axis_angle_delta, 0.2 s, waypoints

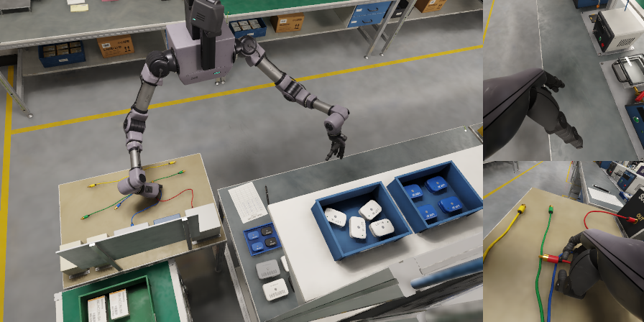R 389 -421 0, -31 -2 -95, 30 95 -12, 8, tips 16 30 109, 22 64 109, 5 43 74, -11 40 66, -27 38 59. L 645 511 225, 43 -35 -83, 9 -90 43, 96, tips 15 12 123, 26 -106 124, 5 -106 125, -16 -106 122, -40 -102 103. Base. Camera 1203 -380 1561, -45 27 -85, 38 92 9

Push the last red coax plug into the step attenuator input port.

right position: 0.0 0.0 0.0; gripper: 1.0; thumb: 0.0 0.0 0.0; index: 0.0 0.3 0.1; middle: 0.0 0.0 0.0; ring: 0.0 0.0 0.0; little: 0.0 0.0 0.0
left position: 0.0 0.0 0.0; thumb: 0.0 0.0 0.0; index: 0.0 0.0 0.0; middle: 0.0 0.0 0.0; ring: 0.0 0.0 0.0; little: 0.0 0.0 0.0
